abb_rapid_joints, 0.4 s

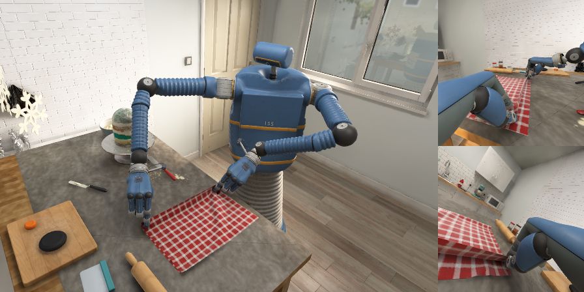R joints 112 69 32 89 -90 15 8, 784 -579 43, 49 13 -86, 83 22 51, 0, tips 26 62 199, 30 86 201, 11 72 101, -19 69 90. L joints 88 6 62 115 6 62 -37, 512 -276 39, 9 -60 -79, -95 20 -26, 0, tips 27 -61 199, 32 -85 201, 11 -72 101, -19 -69 90. Torso joints 327. Camera 1649 -243 960, -86 -3 -50, -6 100 5
T_ROB_R: MoveAbsJ [112.2,69.2,31.6,88.6,-89.6,14.8,8.2], vmax, fine, tool0;
T_ROB_R: g_MoveTo 0.0;
T_ROB_R: Set_thumb [26.2,61.8,199.4];
T_ROB_R: Set_index [30.4,85.9,201.0];
T_ROB_R: Set_middle [11.1,72.2,101.1];
T_ROB_R: Set_ring [-18.5,69.3,90.0];
T_ROB_L: MoveAbsJ [87.9,5.5,62.4,114.7,5.9,61.9,-37.2], vmax, fine, tool0;
T_ROB_L: g_MoveTo 0.0;
T_ROB_L: Set_thumb [26.7,-60.7,199.3];
T_ROB_L: Set_index [31.9,-85.1,201.0];
T_ROB_L: Set_middle [11.0,-72.4,101.0];
T_ROB_L: Set_ring [-18.5,-68.9,89.9];
Set_torso [327.1];

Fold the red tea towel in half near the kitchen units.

T_ROB_R: MoveAbsJ [111.9,69.7,31.2,88.4,-91.6,15.2,9.7], vmax, fine, tool0;
T_ROB_R: Set_thumb [28.6,91.3,188.3];
T_ROB_R: Set_index [34.9,58.9,190.4];
T_ROB_R: Set_middle [11.2,71.9,101.4];
T_ROB_L: MoveAbsJ [87.0,4.6,62.1,114.1,5.3,62.4,-37.0], vmax, fine, tool0;
T_ROB_L: Set_thumb [29.2,-89.0,189.2];
T_ROB_L: Set_index [35.1,-58.5,191.2];
T_ROB_L: Set_middle [11.0,-72.1,101.4];
T_ROB_L: Set_ring [-18.5,-68.2,90.1];
Set_torso [327.9];
